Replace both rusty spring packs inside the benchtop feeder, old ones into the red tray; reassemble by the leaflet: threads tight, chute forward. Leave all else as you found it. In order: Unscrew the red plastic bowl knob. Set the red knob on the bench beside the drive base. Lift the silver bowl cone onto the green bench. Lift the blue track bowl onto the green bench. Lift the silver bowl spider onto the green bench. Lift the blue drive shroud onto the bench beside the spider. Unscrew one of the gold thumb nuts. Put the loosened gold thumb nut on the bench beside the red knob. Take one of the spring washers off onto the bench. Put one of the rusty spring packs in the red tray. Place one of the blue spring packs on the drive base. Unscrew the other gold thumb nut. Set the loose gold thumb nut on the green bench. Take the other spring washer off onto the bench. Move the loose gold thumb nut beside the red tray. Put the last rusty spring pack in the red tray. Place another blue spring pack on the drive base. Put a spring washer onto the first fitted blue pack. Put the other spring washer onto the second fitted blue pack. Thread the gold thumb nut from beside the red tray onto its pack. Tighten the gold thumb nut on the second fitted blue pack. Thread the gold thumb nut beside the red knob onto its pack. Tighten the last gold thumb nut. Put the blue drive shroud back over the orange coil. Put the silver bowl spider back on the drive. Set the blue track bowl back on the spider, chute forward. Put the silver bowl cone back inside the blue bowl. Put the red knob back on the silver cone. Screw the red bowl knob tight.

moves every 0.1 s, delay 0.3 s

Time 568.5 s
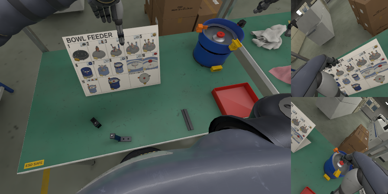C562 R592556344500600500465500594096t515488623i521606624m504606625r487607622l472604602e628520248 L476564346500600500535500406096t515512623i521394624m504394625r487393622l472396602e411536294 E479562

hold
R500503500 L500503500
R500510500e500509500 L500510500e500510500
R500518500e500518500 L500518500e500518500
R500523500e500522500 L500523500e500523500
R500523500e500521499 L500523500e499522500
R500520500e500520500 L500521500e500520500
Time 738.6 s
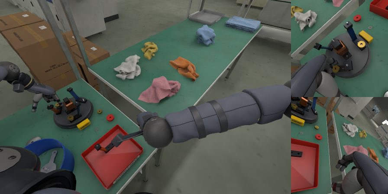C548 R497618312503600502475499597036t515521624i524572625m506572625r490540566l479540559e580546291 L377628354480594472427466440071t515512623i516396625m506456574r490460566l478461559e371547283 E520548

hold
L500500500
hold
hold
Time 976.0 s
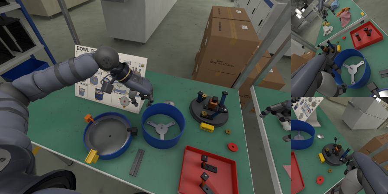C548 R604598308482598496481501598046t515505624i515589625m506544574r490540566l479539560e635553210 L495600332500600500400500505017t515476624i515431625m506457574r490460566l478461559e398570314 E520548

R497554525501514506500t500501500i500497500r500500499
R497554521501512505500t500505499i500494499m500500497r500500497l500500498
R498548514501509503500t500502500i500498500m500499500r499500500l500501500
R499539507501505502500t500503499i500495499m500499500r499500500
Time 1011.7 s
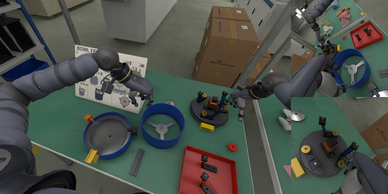C548 R604628343494594466493534594072t515488623i515607623m506543574r490540566l478539560e619568258 L495600332500600499400500505017t515476624i515431625m506457574r490460566l478461559e398570314 E520548

Ri499496501
hold
R501500499i499495501
R503500498i500493502
R505499498i500491502
R507499497i499489503
R507500496i499487504
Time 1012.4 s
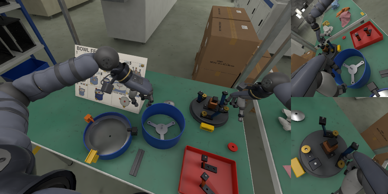C548 R604628343494594466493534594072t515488623i515607623m506543574r490540566l478539560e619568258 L495600332500600499400500505017t515476624i515431625m506457574r490460566l478461559e398570314 E520548

R506500495i499485504
R505500494e504496496
R504500493
R502499493i503490502
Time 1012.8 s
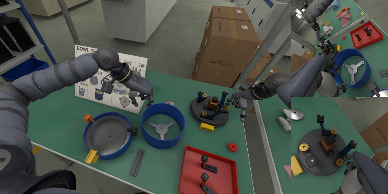C548 R606628342494594466493534594071t515488623i514605624m506543574r490540566l478539560e620567257 L495600332500600499400500505017t515476624i515431625m506457574r490460566l478461559e397570314 E520548

R500499493
R499499495i502498501 L499500500
R498500495i501500501 L499500500
R498500495i500507499
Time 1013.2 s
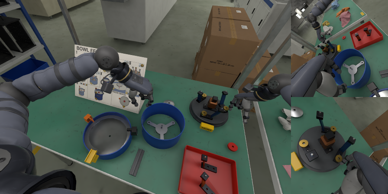C548 R608628340494594466493534594064t515488623i515592626m506543574r490540566l478539560e621566255 L495600332500600500400500505017t515476624i515431625m506457574r490460566l478461559e398570314 E520548

R497500495i500511497
R497500495i499512497
R496500496i500511497
R494500498i501510497
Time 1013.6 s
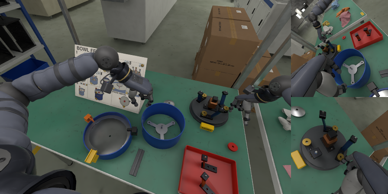C548 R607628338494594466493534594067t515488623i515596626m506543574r490540566l478539560e623566253 L495600332500600499400500505017t515476624i515431625m506457574r490460566l478461559e397570314 E520548

R493499500i502509497
R491499500i503509497
R490499500i504510496
R500499500500500500500i505511496
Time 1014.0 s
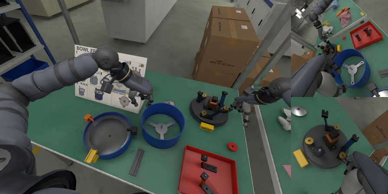C548 R606628336494594465494534594069t515488623i513601625m506543574r490540566l478539560e623566252 L495600332500600500400500505017t515476624i515431625m506457574r490460566l478461559e397570314 E520548

Ri504511496
Ri502511496
Ri500511495
Ri499512495
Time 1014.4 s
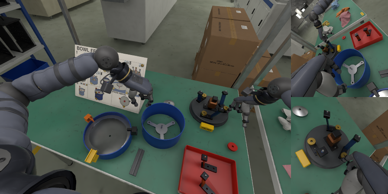C548 R605628335494593465495535594070t515488623i517603625m506543574r490540566l478539560e624566252 L495600332500600500400500505017t515476624i515431625m506457574r490460566l478461559e398570314 E520548

hold
R500500504i498511495
hold
Ri498512494
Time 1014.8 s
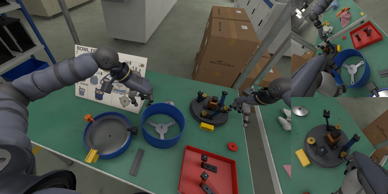C548 R605628335494593465494535594071t515488623i517604625m506543574r490540566l478539560e623566252 L495600332500600500400500505017t515476624i515431625m506457574r490460566l478461559e397570315 E520548

R500500504501500500500i497513494
R501499503501499501500
R501498500502499501500i497513494
R501493501
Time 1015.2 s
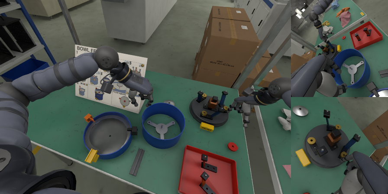C548 R605628335494593465494535594071t515488623i517604624m506543574r490540566l478539560e623566252 L495600332500600500400500505017t515476624i515431625m506457574r490460566l478461559e397570315 E520548

R501485505
R499482513
R496488521
R495496524i501496502
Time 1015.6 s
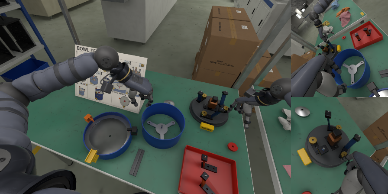C548 R605626335494594465492534594072t515488623i514607623m506543574r490540566l478539560e624566251 L495600332500600500400500505017t515476624i515431625m506457574r490460566l478461559e397570314 E520548

R495498526i501491504
R497499519i501490504
hold
hold
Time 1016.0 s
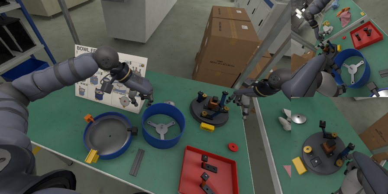C548 R604622344493594466493534594074t515488623i514611621m506543574r490540566l478539560e619565259 L495600332500600500400500505017t515476624i515431625m506457574r490460566l478461559e397570314 E520548

R500499499
hold
R499500501
R500499500
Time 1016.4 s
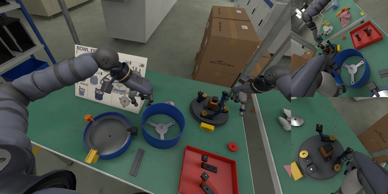C548 R604622347493594466493533594071t515488623i515605623m506543574r490540566l478539560e618565261 L495600332500600500400500505017t515476624i515431625m506457574r490460566l478461559e397570314 E520548

hold
hold
hold
hold
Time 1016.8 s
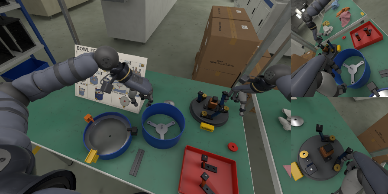C548 R604622346493594466493533594071t515488623i515605623m506543574r490540566l478539560e618565261 L495600332500600499400500505017t515476624i515431625m506457574r490460566l478461559e397570314 E520548

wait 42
R499506499499500500500
R499512498
R500514499
R501512499
